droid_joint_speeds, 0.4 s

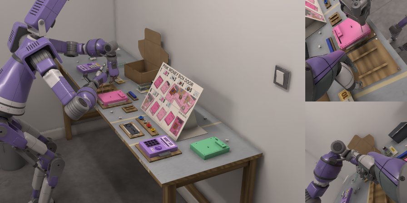R joints 54 52 -62 125 109 16 20, 432 13 159, 7 100 1, 99 -7 10, 0, tips 66 95 80, 23 44 59, 6 42 51, -12 42 48. L joints 95 19 -63 81 63 -101 -32, 530 82 68, -5 57 -82, -8 82 57, 18, tips 15 -24 124, 15 -70 125, 7 -43 74, -10 -40 66. Torso joints 375. Base. Camera -324 -2287 1122, 40 81 -44, 90 -44 0

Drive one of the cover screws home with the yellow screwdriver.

[0.04, -0.15, -0.22, 0.14, 0.59, 0.81, -0.81, 1.00, 0.000, 0.000, 0.000, 0.000, 0.000, 0.000, 0.000, 0.000, 0.000, 0.000, 0.000, 0.000, 0.00, 0.00, 0.00, 0.01, 0.00, -0.01, 0.01, 0.81, 0.000, 0.000, 0.000, 0.000, 0.000, 0.000, 0.000, 0.000, 0.000, 0.000, 0.000, 0.000, -0.002, 0.000, 0.000, 0.000]
